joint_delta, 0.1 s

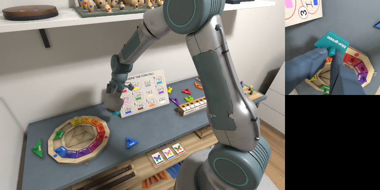R joints 5 27 109 21 39 -70, 575 13 935, 14 22 -97, -76 65 3, 11. Torso joints 145. Base. Camera 68 364 1467, 53 -61 -59, -75 -66 1

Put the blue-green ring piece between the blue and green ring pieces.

R436539442503523493498 B500500500
